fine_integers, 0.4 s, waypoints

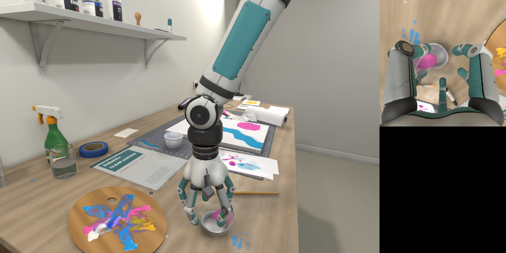R 511 60 49, -8 -1 -100, 88 -48 -6, 78, tips 0 -50 147, 42 -14 147, 26 36 146, -27 37 147, -46 -12 147. Camera 374 448 407, 42 -85 -33, -89 -45 4
51061,5978,4932,-26710,-15944,1175,7754,0,-5044,14691,4219,-1360,14650,2591,3583,14607,-2687,3691,14652,-4624,-1231,14708

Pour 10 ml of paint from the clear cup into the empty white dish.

51246,6028,4522,-26286,-15703,2406,7639,0,-4828,14670,4171,-1366,14654,2603,3618,14614,-2653,3643,14645,-4296,-1420,14684
